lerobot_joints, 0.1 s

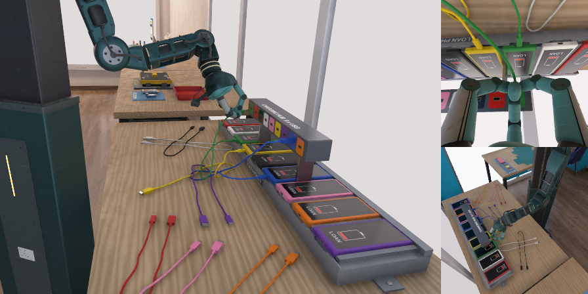R joints 52 10 94 -35 -94 -42, 303 -411 134, 30 -56 -77, 94 4 34, 13, tips 0 -12 137, 15 9 138, 13 -8 123. Torso joints 824. Base. Camera -693 -624 412, 90 25 -36, 28 -96 4
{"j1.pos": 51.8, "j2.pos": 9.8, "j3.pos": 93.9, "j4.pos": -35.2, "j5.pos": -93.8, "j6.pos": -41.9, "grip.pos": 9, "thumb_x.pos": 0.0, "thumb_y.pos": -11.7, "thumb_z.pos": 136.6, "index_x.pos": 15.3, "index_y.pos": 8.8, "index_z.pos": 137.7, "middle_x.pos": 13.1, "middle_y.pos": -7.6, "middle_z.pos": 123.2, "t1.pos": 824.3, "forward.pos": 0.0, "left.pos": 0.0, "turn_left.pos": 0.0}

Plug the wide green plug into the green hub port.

{"j1.pos": 52.6, "j2.pos": 15.0, "j3.pos": 92.1, "j4.pos": -34.5, "j5.pos": -102.5, "j6.pos": -49.2, "grip.pos": 0, "thumb_x.pos": 0.0, "thumb_y.pos": 0.8, "thumb_z.pos": 127.6, "index_x.pos": -4.7, "index_y.pos": -3.2, "index_z.pos": 122.6, "middle_x.pos": 9.7, "middle_y.pos": -5.6, "middle_z.pos": 126.1, "t1.pos": 824.3, "forward.pos": 0.0, "left.pos": 0.0, "turn_left.pos": 0.0}
